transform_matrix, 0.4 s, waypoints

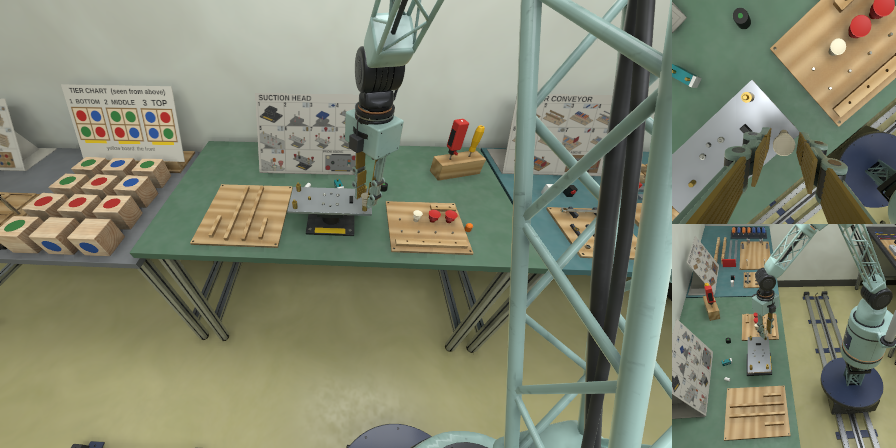R 690 156 146, 0 0 -100, -77 -64 0, 40. Camera 60 214 673, 69 3 -72, 5 -100 0
matrix: 0.644 -0.765 0.003 0.690 -0.765 -0.644 -0.001 0.156 0.003 -0.002 -1.000 0.146; gripper: 0.040

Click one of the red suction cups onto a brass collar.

matrix: 0.624 -0.782 -0.003 0.694 -0.782 -0.624 -0.002 0.138 -0.001 0.004 -1.000 0.178
